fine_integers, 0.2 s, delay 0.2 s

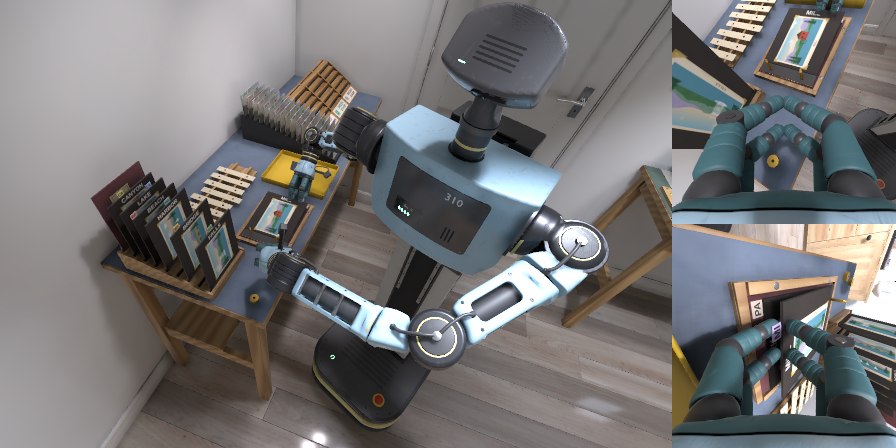R 30 -469 844, 69 30 -65, 60 27 76, 6, tips 19 -12 132, 19 10 131, -19 10 131, -19 -12 132. L 292 -293 939, -36 -66 -66, -75 63 -23, 0, tips 19 6 130, 19 -7 130, -19 -6 130, -19 7 131. Base. Camera 638 140 1667, -56 -39 -73, -66 74 11
2962,-46930,84442,13602,20985,9508,634,1860,-1232,13208,1857,1023,13078,-1857,985,13064,-1857,-1178,13213,29222,-29315,93903,9009,-22183,6967,0,1857,565,13019,1857,-739,13044,-1857,-631,13046,-1857,679,13065,0,0,0

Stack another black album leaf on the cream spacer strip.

1409,-53224,86865,9096,25526,6753,2870,1860,-2297,13110,1857,2074,13079,-1857,2040,13064,-1857,-2172,13107,29164,-29333,93923,9010,-22186,6963,0,1857,415,12965,1857,-365,12915,-1857,-234,12880,-1857,334,12892,-5,8,2
